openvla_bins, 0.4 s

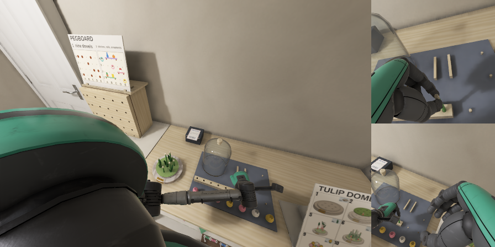R 400 113 238, -40 64 66, 29 -59 75, 30, tips 15 24 125, 21 69 126, 4 70 125, -12 70 122, -28 72 109. L 289 308 600, 34 74 58, -4 63 -78, 0, tips 15 -38 124, 16 -57 126, 6 -44 66, -10 -41 58, -21 -41 53. Base. Head 42 38. Camera 717, 0 -79 -62

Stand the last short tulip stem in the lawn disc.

128 128 128 128 128 128 80 128 128 128 128 128 128 128 128 128 128 128 128 128 128 128 101 88 113 128 137 135 0 128 128 128 128 128 128 128 128 128 128 127 127 128 128 128 128 128 128 128 128
